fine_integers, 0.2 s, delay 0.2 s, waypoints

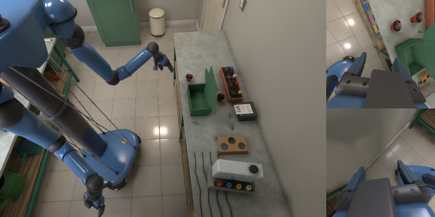R 314 -430 79, -14 -48 -87, -96 27 0, 94. L 439 526 204, 33 18 -93, 93 -24 28, 80. Base. Camera 721 -344 1161, -19 49 -85, 95 30 -4
31408,-42987,7908,16224,-21486,4351,9400,43903,52554,20376,23595,18927,5780,8000,0,0,0

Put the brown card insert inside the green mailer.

31474,-42908,7924,16273,-21389,4352,9400,43985,52643,20291,23566,19012,5803,8000,6136,3516,1066
